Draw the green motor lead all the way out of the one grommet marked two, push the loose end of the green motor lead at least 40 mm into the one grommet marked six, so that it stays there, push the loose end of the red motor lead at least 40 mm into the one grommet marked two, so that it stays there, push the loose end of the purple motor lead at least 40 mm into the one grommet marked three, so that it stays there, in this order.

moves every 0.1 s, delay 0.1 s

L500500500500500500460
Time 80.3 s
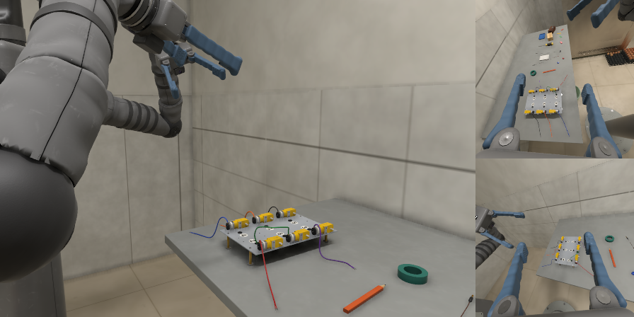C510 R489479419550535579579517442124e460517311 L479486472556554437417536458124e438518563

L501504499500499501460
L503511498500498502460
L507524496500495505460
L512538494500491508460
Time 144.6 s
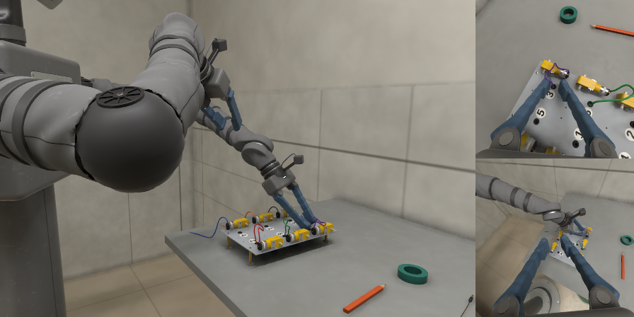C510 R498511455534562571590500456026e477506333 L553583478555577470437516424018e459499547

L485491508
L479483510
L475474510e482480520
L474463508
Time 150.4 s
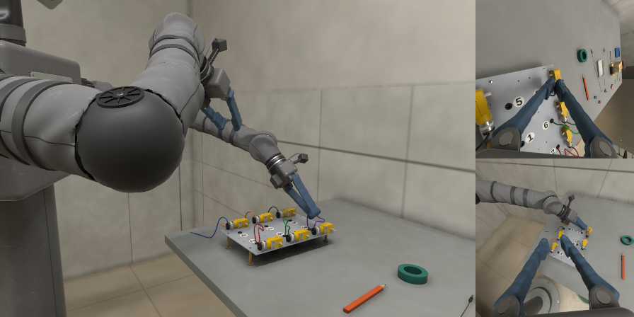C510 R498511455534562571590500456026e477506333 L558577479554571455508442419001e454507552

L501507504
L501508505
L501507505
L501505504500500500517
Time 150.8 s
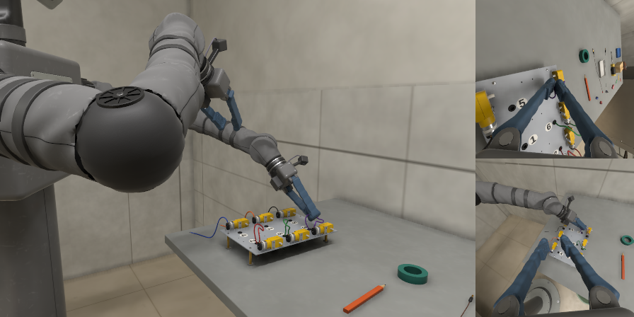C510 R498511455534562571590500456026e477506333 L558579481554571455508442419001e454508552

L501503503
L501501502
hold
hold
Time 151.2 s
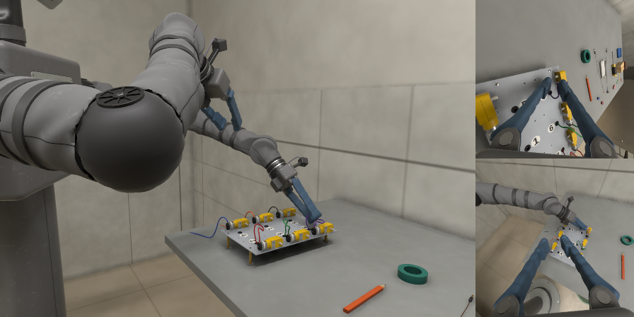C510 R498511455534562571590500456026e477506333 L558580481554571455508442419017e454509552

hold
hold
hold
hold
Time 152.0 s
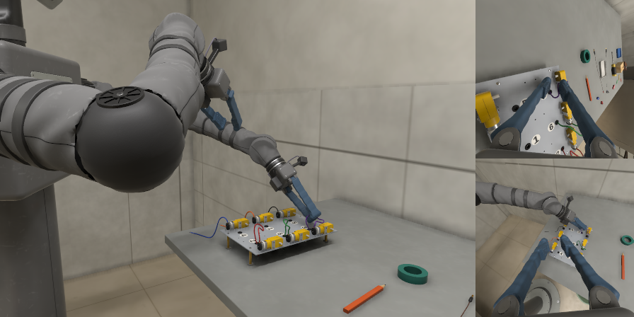C510 R498511455534561571590500456026e477506333 L557579482554571455508442419017e454509552

L490489504505505497500
L491492502508509494500
L492497500510512492500
L492499499512514490500
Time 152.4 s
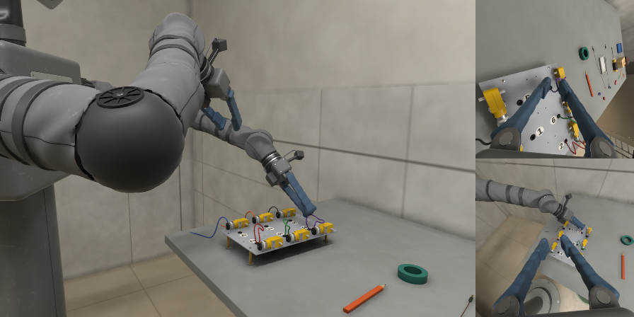C510 R498511455534561571590500456026e477506333 L554576483555571456501446416017e451506555

L493501498514515490500
L493501497514515489500
L493502497514515489500
L493501497514515489500
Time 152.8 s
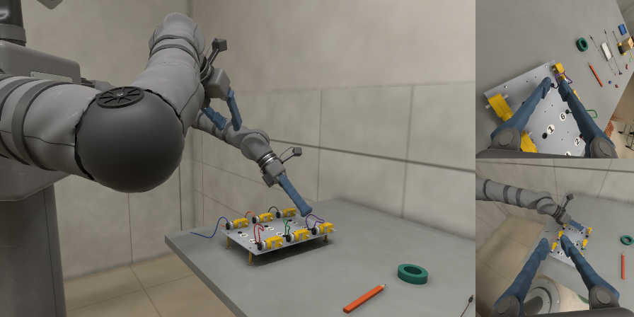C510 R498511455534562571590500456026e477506333 L552576483556571457480461410017e451504556

L494501498514515489500
L494501497514516490500
L494502498514515490500e500492501
L494501498513514491500e500492501
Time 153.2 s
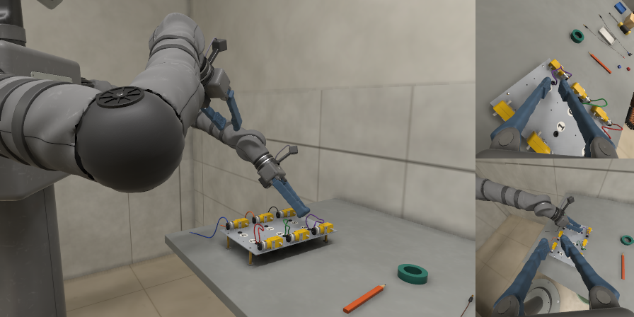C510 R498511455534562571590500456026e477506333 L550577482557570458460479411017e450503557

L495501498510511492500e500494501
L496501499507508494500
hold
L499500499502502499500
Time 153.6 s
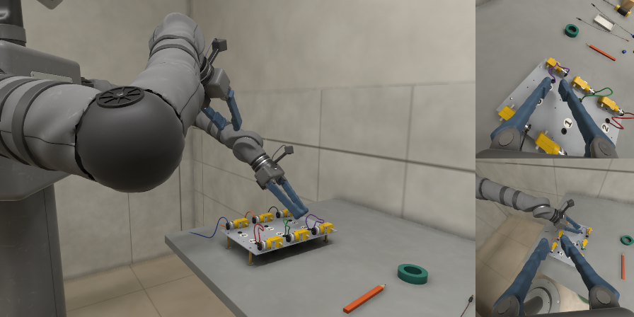C510 R498511455534562571590500456026e477506333 L548577481559570459448493415017e450501557

hold
hold
hold
L500502499499496501500
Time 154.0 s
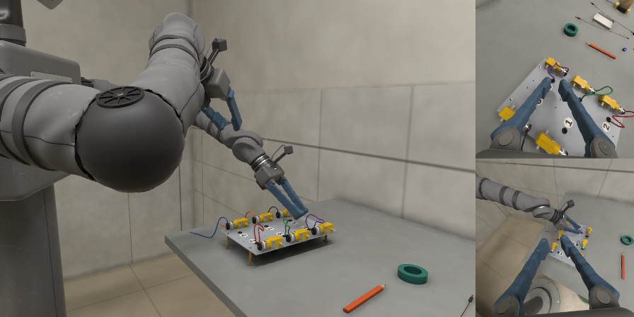C510 R498511455534562571590500456026e477506333 L548577481559570459447494415017e450501557

L502503498498492502500
L503506497497487503500
L505507497496483503497
L507509496496484503500
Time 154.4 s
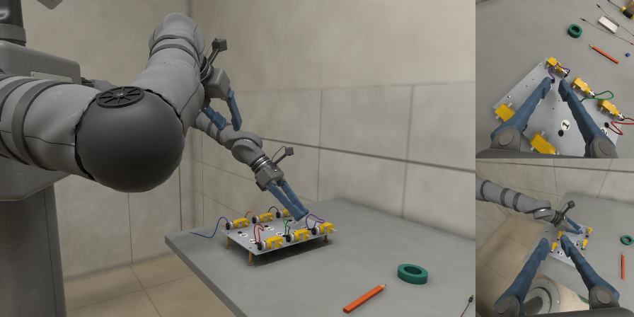C510 R498511455534562571590500456026e477506333 L549578480560571463456491411017e451502557

L508509495497487502500
L508509496
L506508497
hold
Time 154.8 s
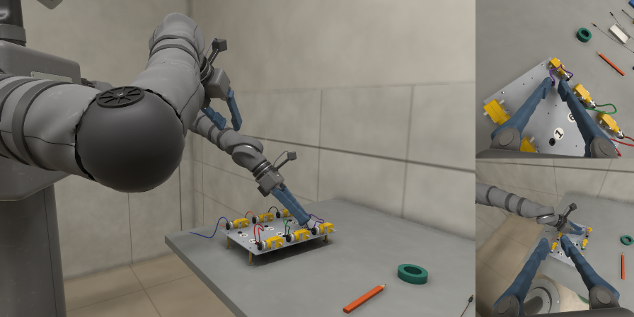C510 R498511455534562571590500456026e477506333 L551581479563571469469487406014e453507554

hold
L501501499
L501500500500500500485
hold
L500500500
hold
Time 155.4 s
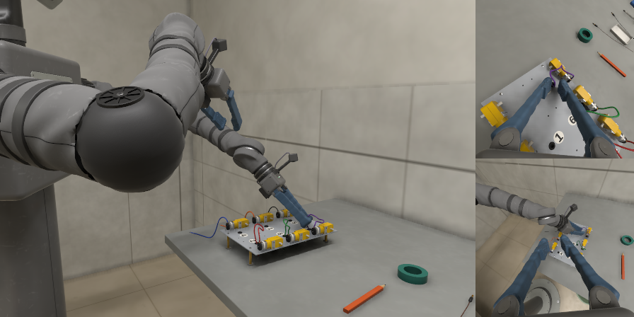C510 R498511455534562571590500456026e477506333 L552582479563571470469487406014e453508553

hold
hold
L500500500500500501500
L501500500501500504500
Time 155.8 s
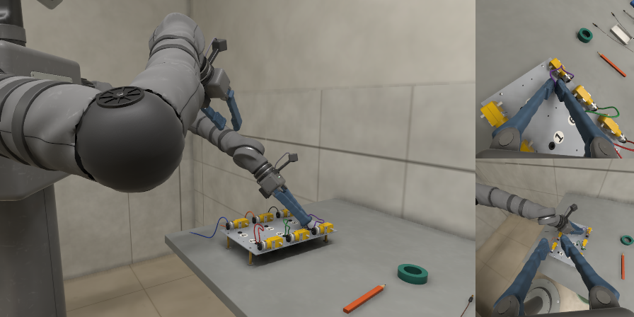C510 R498511455534562571590500456026e477506333 L552582479563571470469487406001e453508553

L502500500503500508500
L503500500504500514500
L504501500505500517500e523474476
L504502499504500515500
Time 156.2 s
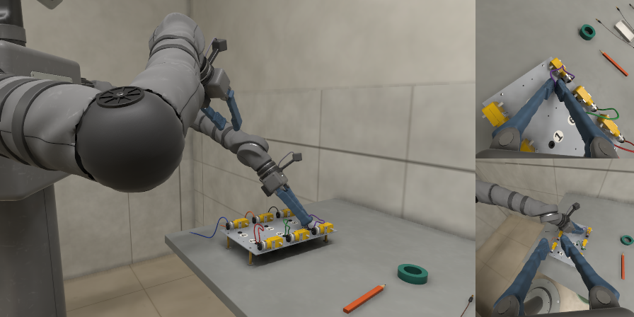C510 R498511455534562571590500456026e477506333 L552582479558576472470487405001e456505550

L503504498503500510500
L501505499
L501504499500500500500
L500503500500500499500
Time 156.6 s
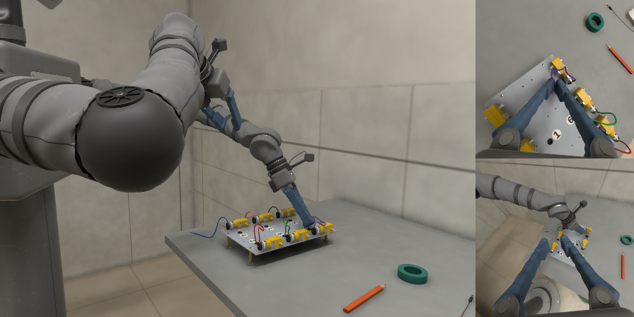C510 R498511455534562571590500456026e477506333 L554583478547584475472487405001e461500544

L500502500
hold
hold
hold
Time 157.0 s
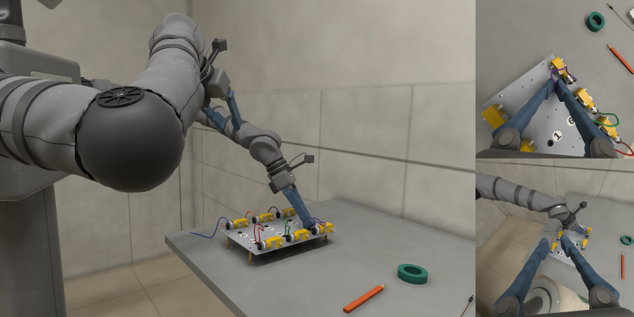C510 R498511455534562571590500456026e477506333 L554584478548584475472487405001e461501544

hold
L500500500500500500515
hold
hold
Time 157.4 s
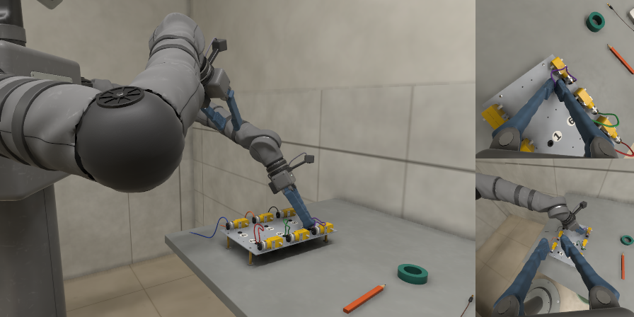C510 R498511455534562571590500456026e477506333 L554584478548584475472487405001e461501544

hold
hold
hold
hold
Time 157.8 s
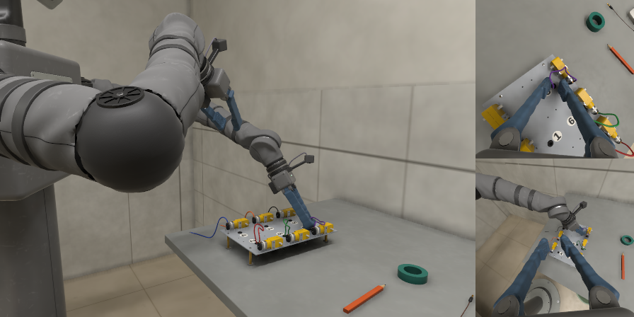C510 R498511455534562571590500456026e477506333 L554584478548584475472487405016e461501544

L498499501
L495497503500500500503
L491495506500500500503
L487492508500500500503
L483487510
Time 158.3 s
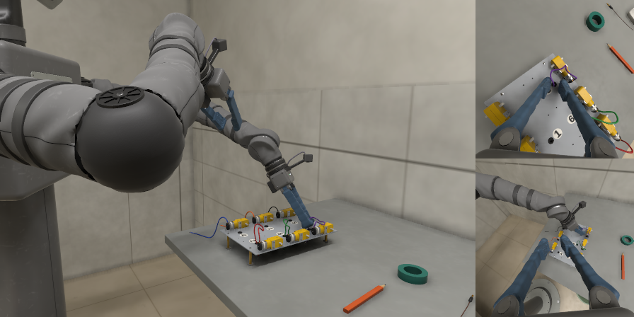C510 R498511455534561571590500456026e477506333 L552583479548584475472487405018e460500545

L480480512500500500507
L478469513
L477459513
L477448512
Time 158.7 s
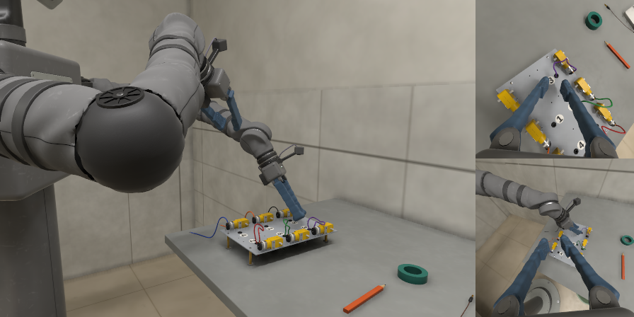C510 R498511455534561571590500456026e477506333 L546577483548584475472487405026e455496552

L477441511e477467521
L478438511
L479439510
L483450508
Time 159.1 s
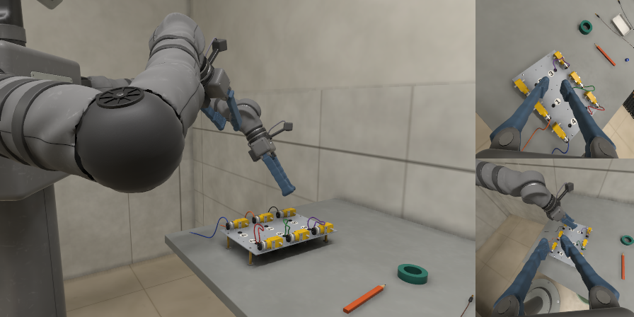C510 R498511455534561571590500456026e477506333 L539559487549584475472487405026e448487559

L488463506
L493479503
L497490502
hold
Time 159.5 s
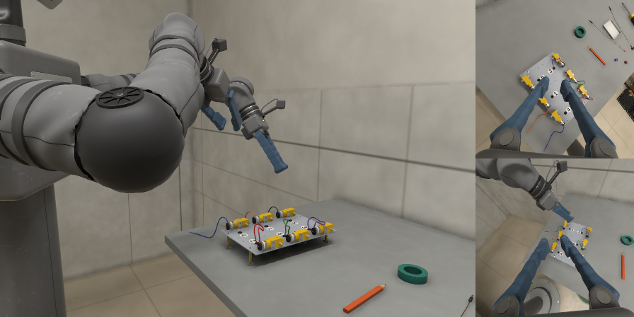C510 R498511455534561571590500456026e477506333 L534545489548584475472487405026e442481563

hold
hold
hold
hold
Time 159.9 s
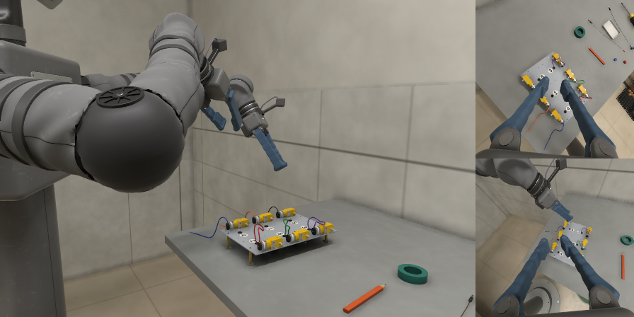C510 R498511455534562571590500456026e477506333 L534544490548584475472487405026e442480563

hold
hold
hold
hold
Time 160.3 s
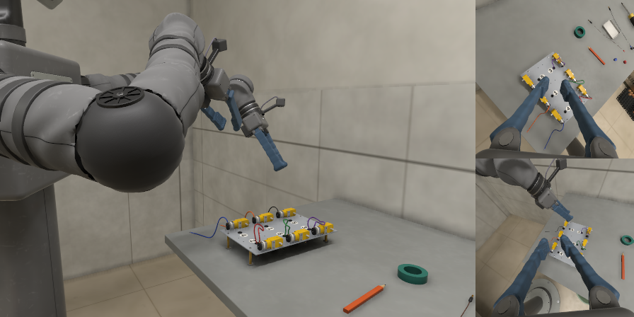C510 R498511455534562571590500456026e477506333 L534544489548584475472487405026e442480563

hold
hold
hold
hold
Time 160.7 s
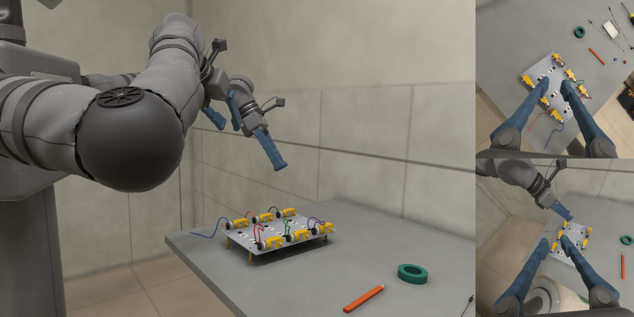C510 R498511455534562571590500456026e477506333 L534544489548584475472487405026e442480563

done
